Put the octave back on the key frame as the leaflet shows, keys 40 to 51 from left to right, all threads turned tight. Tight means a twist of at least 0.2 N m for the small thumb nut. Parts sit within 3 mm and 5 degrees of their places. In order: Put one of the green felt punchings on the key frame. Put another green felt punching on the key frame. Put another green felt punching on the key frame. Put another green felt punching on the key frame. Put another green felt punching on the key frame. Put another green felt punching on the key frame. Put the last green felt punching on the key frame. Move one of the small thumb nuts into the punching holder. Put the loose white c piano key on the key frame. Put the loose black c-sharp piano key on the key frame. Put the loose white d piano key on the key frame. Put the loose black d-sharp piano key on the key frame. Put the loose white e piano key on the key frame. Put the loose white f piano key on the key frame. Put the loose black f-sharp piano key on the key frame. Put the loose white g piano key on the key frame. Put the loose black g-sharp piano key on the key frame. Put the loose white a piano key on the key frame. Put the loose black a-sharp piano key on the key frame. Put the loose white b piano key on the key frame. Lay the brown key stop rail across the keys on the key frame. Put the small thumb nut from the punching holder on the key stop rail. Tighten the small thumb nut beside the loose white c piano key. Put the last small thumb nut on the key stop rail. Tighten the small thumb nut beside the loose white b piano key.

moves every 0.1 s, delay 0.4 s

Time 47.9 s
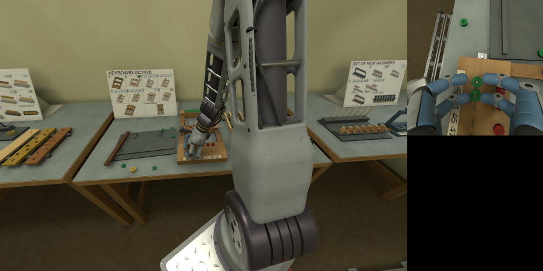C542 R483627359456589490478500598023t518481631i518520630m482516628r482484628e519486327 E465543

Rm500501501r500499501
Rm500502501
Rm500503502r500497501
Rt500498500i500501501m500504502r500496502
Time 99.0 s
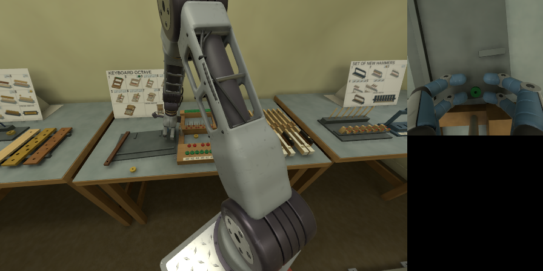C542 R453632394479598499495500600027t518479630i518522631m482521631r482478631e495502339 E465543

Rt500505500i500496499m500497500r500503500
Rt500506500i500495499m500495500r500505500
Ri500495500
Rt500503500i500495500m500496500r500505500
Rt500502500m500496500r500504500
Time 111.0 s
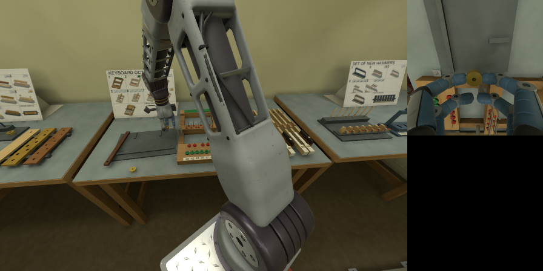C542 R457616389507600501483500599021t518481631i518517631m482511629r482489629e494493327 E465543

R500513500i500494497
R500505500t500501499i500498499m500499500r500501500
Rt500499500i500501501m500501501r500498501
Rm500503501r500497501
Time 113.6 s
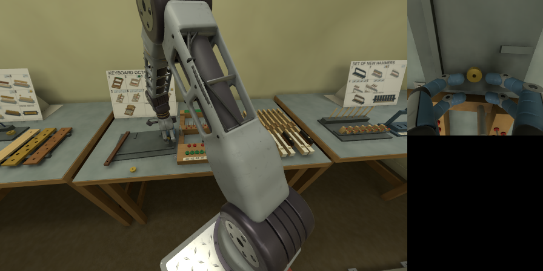C542 R456630389507600501479500598033t518475631i518525631m482525630r482476631e489501334 E465543

hold
hold
Rt500498502i500502502m500502502r500498502
Rt500488510i500512510m500512510r500488510
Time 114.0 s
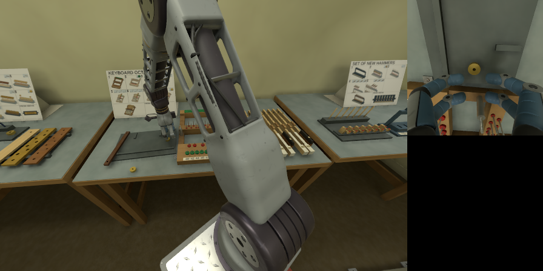C542 R456625389507600501479500598033t518475631i518525631m482525630r482476631e490498332 E465543

Rt500472516i500530517m500530517r500470517
Rt500461513i500538514m500538514r500462514
Rt500464506i500533507m500533507r500467507
Rt500477500i500523500m500523500r500477500
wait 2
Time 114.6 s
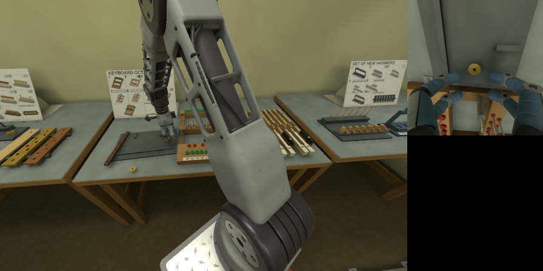C542 R456625389507600501479500598057t518463641i518537641m482537641r482464641e490498331 E465543

hold
R500492500
R500481500
R500466501
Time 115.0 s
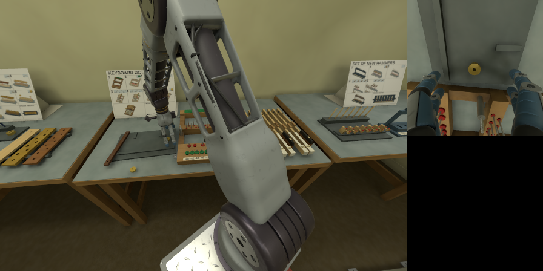C542 R456625389507600501479500598126t518427647i518573647m482573647r482428647e490498331 E465543

R501458501t500502500i500498500m500498500r500502500
R509461499500497500500t500506500i500494500m500494500r500505500
R518472499500495500500t500509500i500491500m500491500r500508500
R529485498500492500500t500510500i500490500m500490500r500510500
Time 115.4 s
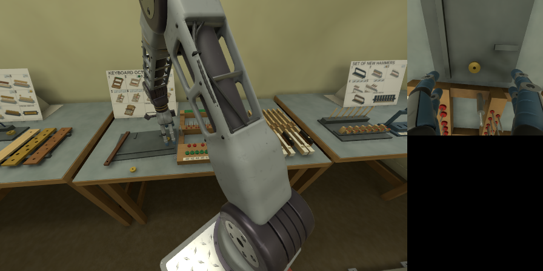C542 R456621389507600501479500598126t518426647i518574647m482574646r482426647e491496330 E465543

R537494497499489500500t500510500i500490500m500490500r500510500
R541497497499488501500t500507500i500490500m500490500r500511500
R542498498500488501500t500506500i500489500m500489500r500511500
R542498497500488500500t500505500i500489500m500489500r500511500
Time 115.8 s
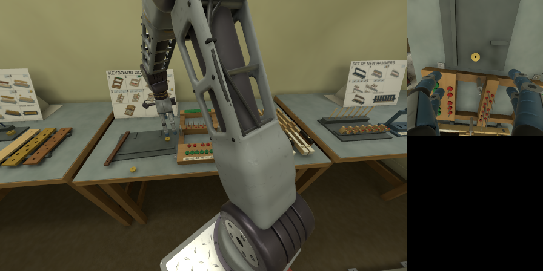C542 R460606388506600502475500597120t518432647i518568647m482568647r482431647e498489323 E465543

R542498497499488500500t500506500i500489500m500489500r500511500
R541497497499488500500t500507500i500489500m500489500r500511500
R541497497500488500500t500508500i500489500m500488500r500511500
R541498497500488500500t500508500i500489500m500488500r500511500
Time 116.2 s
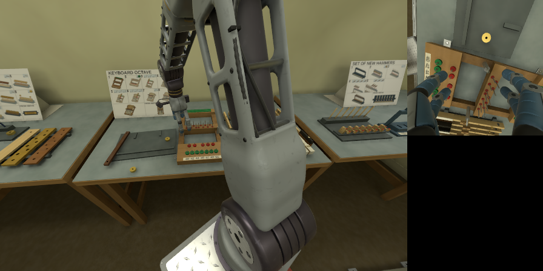C542 R476604387505600503459499591098t518442647i518556647m482556647r482444647e507484319 E465543

R542498498500488500500t500508500i500489500m500488500r500512500
R542498497499488500500t500508500i500488500m500488500r500512500
R541498497499488500500t500508500i500488500m500488500r500512500
R541498497499488500500t500509500i500488500m500488500r500512500
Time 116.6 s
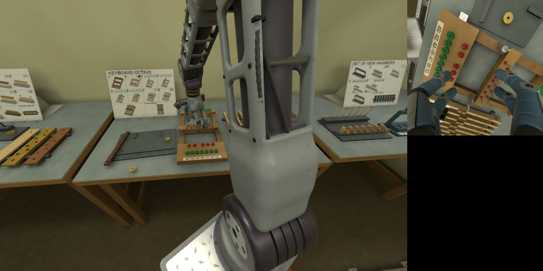C542 R494603386504600503443500582076t518451647i518543647m482543647r482457647e515481315 E465543

R542498497500488500500t500510500i500488500m500488500r500512500
R542498497500488500500t500511500i500494500m500494500r500506500
R541498497499488500500t500512500i500494500m500494500r500506500
R541498498499488500500t500512500
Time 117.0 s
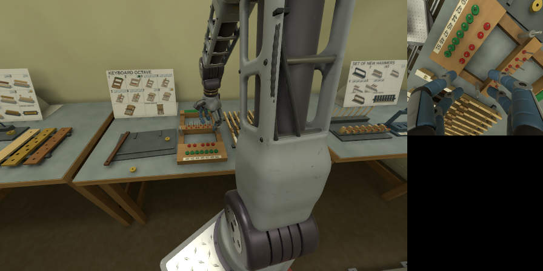C542 R512602385502600503429500571053t518460647i518530647m482529647r482471647e523479313 E465543

R541497498500488500500t500503499i500497499m500497499r500503499
R542497497500488500500t500506498i500488496m500489496r500511496
R542498497499488499500t500502500i500499500m500500499r500501500
R541499498499488499500t500504501m500502501
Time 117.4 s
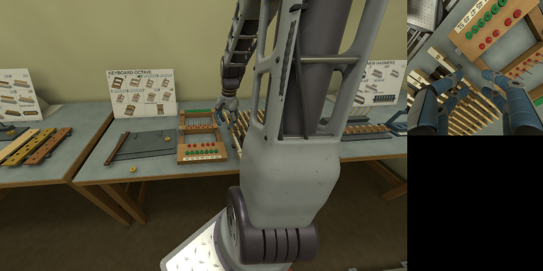C542 R530601383501600503418499557030t518473647i518520647m482519647r482481647e530478310 E465543

R541499497499488500500t500499500i500503501m500503501r500497501
R541498497499488500500t500502500i500502500m500503501r500497500
R541498498500488500500i500501500
R541498497500488500500
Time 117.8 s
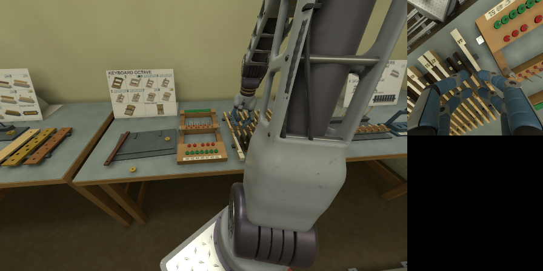C542 R547600382500600502409499541015t518481646i518512645m482511645r482488645e536478310 E465543

R542498497499488499500
R542498497499488499500
R542498498500488500500
R541498497500488500500
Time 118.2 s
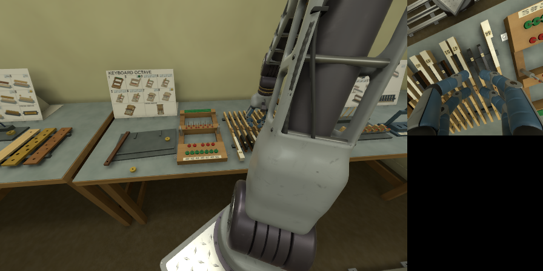C542 R565599381500600502403499524017t518483646i518516646m482516646r482484646e543478310 E465543

R540499498499488499500
R537502498499489499500
R531507498499491500500
R519510498500495500500
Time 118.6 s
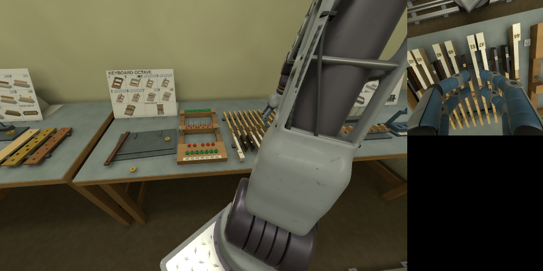C542 R583598380499600501400499507016t518484646i518516646m482517646r482483646e550480312 E465543

R508512499500498499500
R501508500
hold
hold
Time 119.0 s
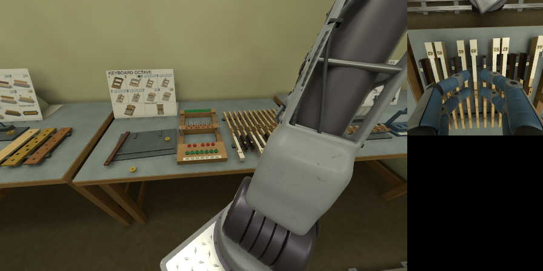C542 R598599379499600500400499490016t518484646i518516647m482517646r482483646e557483315 E465543

R500500500
hold
hold
R500493500
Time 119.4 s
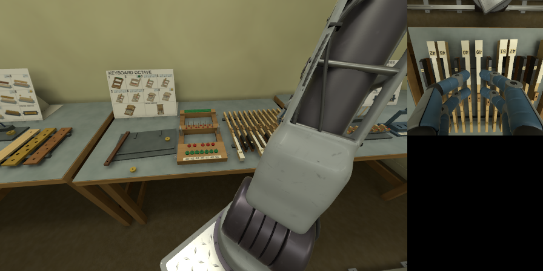C542 R601602379500600500401500489016t518484646i518516646m482517646r482483646e559484316 E465543

R500487502
R500488509
R501496518
R501509532
R501519543
R501525551
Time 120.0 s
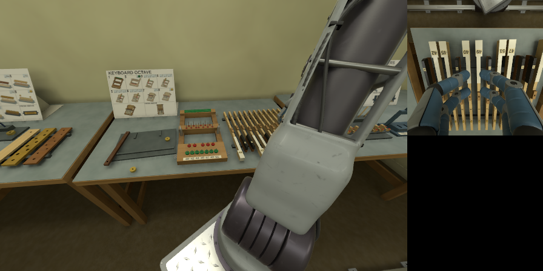C542 R601600379500600500401500489016t518484646i518516647m482517646r482483646e558484315 E465543

R502526554
R501527554501500500500
R501525551
R501522542
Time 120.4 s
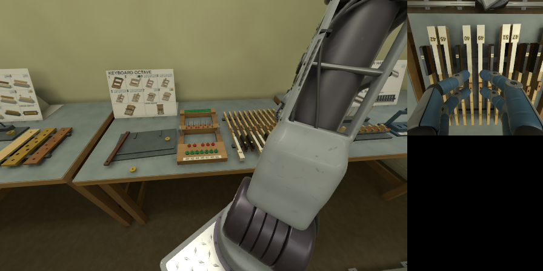C542 R601602392500600499401500489016t518484646i518516647m482517646r482483646e561489324 E465543

R501519531
R500515517
R500513506
R501507501
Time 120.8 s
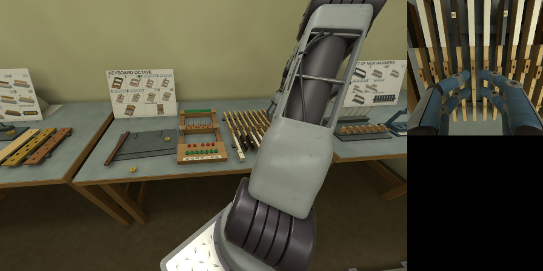C542 R601613414500600499401500489016t518484646i518516647m482517646r482483646e565504342 E465543

hold
R500500500
hold
hold
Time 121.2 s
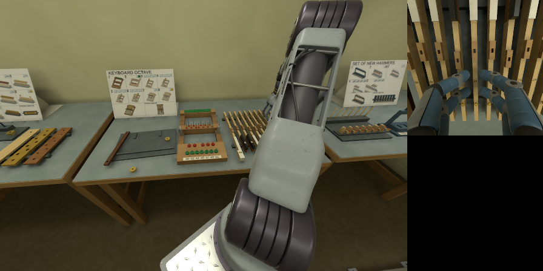C542 R602620423500600500401500489016t518484646i518516647m482517646r482483646e567512349 E465543

hold
R500504500
R500509500
R499513501
R499513501501500500500t500501500i500498500m500499500r500501500
R499512501t500505500i500495500m500496500r500504500
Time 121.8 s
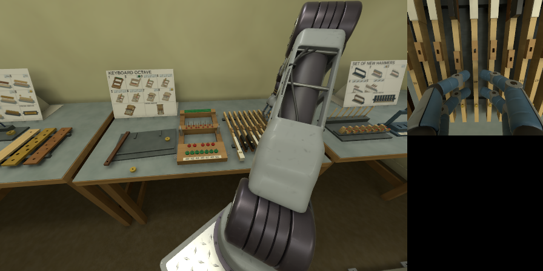C542 R602621423500600500401500489016t518484646i518516647m482517646r482483646e567512349 E465543

R500508500
R500505500t500505500i500495500m500496500r500504500
Rt500501500i500499500m500496500r500504500
Rt500509496i500486494m500487495r500512495
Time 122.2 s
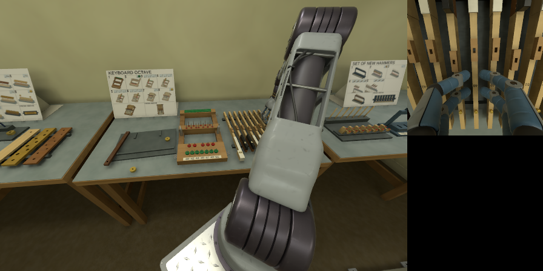C542 R601626423500600501401500489015t518484646i518515647m482516646r482483646e567514350 E465543

Rt500518491i500473485m500475487r500525487
Rt500522487i500467480m500470481r500530482
Rt500520489i500471483m500473484r500527484
Rm500474485r500526485
Rt500520489i500470482m500472484r500528484
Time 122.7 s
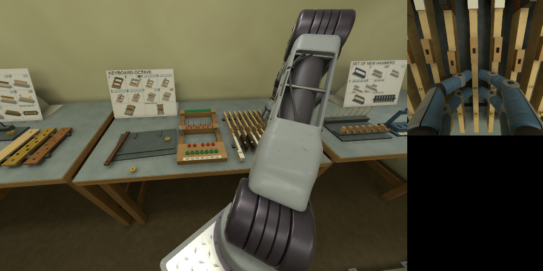C542 R601628423500600501401500489006t518489646i518511646m482511646r482489646e568515351 E465543

R500498500t500521488i500468481m500471483r500529483
R500491500
R500482500
R500469500
R500460500
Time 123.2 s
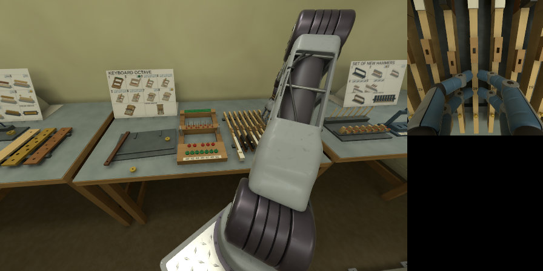C542 R601628423500600501401500489005t518490645i518510646m482510645r482490645e568515351 E465543

R497454500
R490455501
R476462500
R463474499
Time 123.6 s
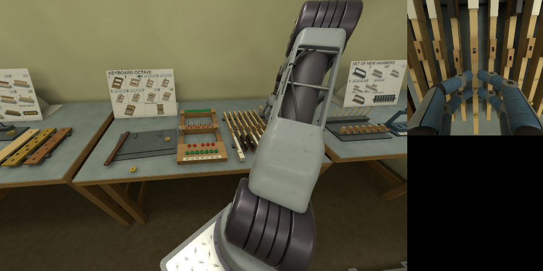C542 R601616423500600501401500489004t518490645i518510646m482510645r482490645e566510347 E465543

R452487499
R446497498
R443502498500501500500
R443503498
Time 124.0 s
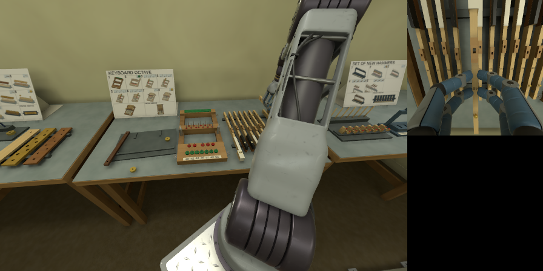C542 R594601423500600501401500489004t518490645i518510646m482510645r482490645e562504343 E465543

R443504498
R443504498
R443504498
R443504498
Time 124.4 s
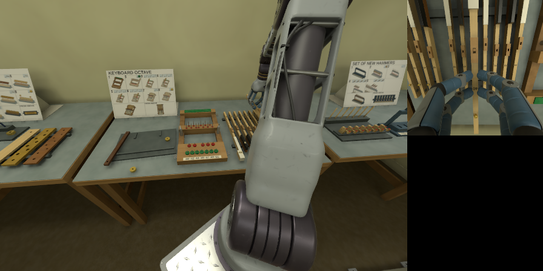C542 R568600422500600502401501490004t518490645i518510646m482510645r482490645e547496340 E465543

R443504498
R443504498499501501500
R444503498
R444504498
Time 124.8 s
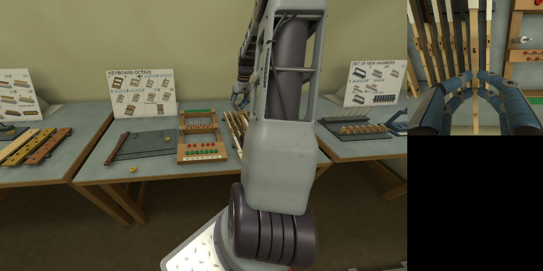C542 R547601422500600502401501490004t518490645i518510646m482510645r482490645e539494339 E465543

R443504498500500500500
R443504499
R443504499
R444504498
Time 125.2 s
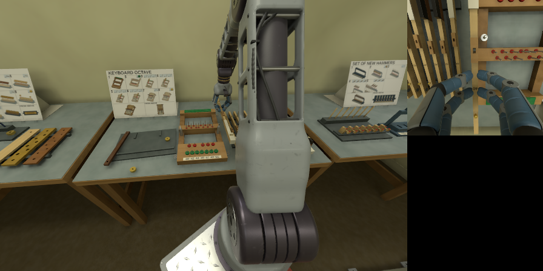C542 R523603421500600501400500491004t518490645i518510646m482510645r482490645e528494339 E465543

R445504498
R447504498500501501500
R456504498
R468505499
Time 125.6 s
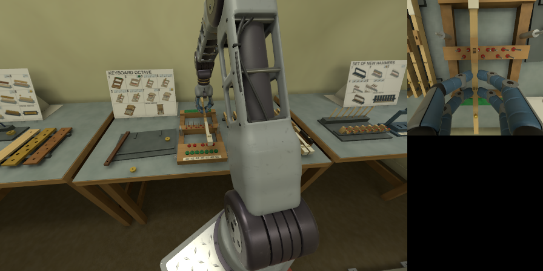C542 R498605420500600501400500491004t518490645i518510646m482510645r482490645e517496340 E465543

R483509500500500500500
R493510500
R499507500
Ri500468479
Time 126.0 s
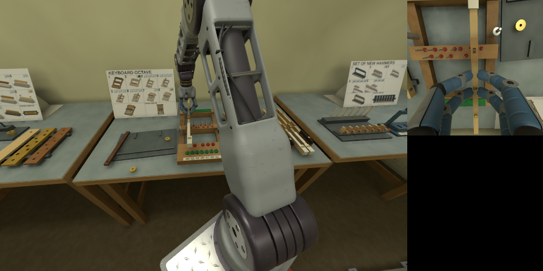C542 R478607419500600501400500491004t518490645i518510646m482510645r482490645e507499341 E465543

hold
hold
hold
R500503499t500522488i500467480m500470482
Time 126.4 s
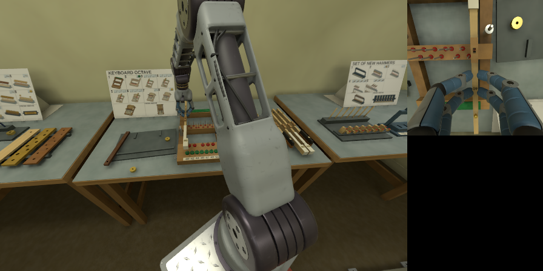C542 R475610419500600501400500491004t518490645i518510646m482510645r482490645e504501342 E465543

R501506499499499500500
R501508500
R500506501
R500504500
hold
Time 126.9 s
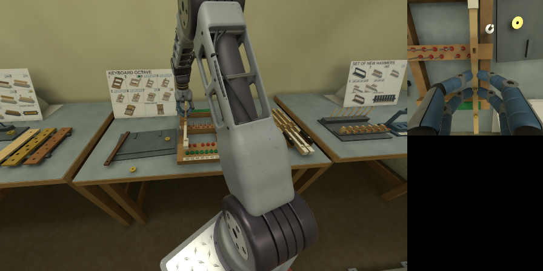C542 R475610419500600501400500491004t518490645i518510646m482510645r482490645e504501343 E465543

hold
hold
R500504500
R500509500
